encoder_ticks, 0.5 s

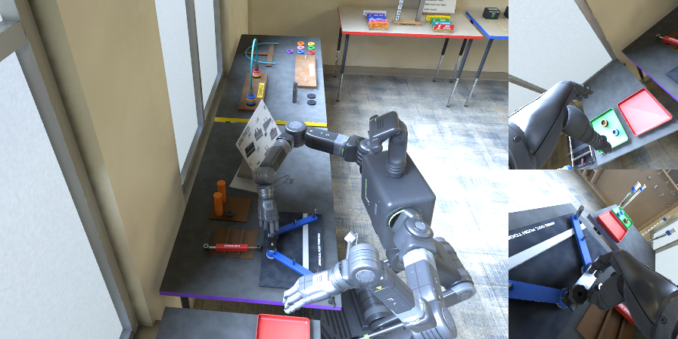R joints 97 39 -92 98 112 -57 -43, 475 -58 93, 0 0 -100, -8 100 0, 31, tips 9 30 122, 23 76 126, 6 76 126, -10 40 65, -22 39 59. L joints 111 76 -55 90 91 -99 4, 452 460 371, 0 0 -100, -98 21 0, 96, tips 15 12 123, 21 -106 124, 4 -106 125, -13 -107 122, -28 -104 102. Torso joints 185. Base. Camera 664 1042 1313, -8 -77 -63, -99 10 0
3155,2488,998,3160,3327,1395,1557,31,9,30,122,23,76,126,6,76,126,-10,40,65,-22,39,59,3309,2912,1426,3077,3085,917,2091,96,15,12,123,21,-106,124,4,-106,125,-13,-107,122,-28,-104,102,185,0,0,2048

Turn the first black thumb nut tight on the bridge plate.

3173,2512,973,3240,3304,1428,1612,46,17,14,125,23,75,126,6,76,126,-10,40,65,-21,39,60,3311,2914,1428,3075,3087,915,2088,96,15,12,123,21,-106,124,4,-106,125,-13,-107,122,-28,-104,102,184,0,0,2047
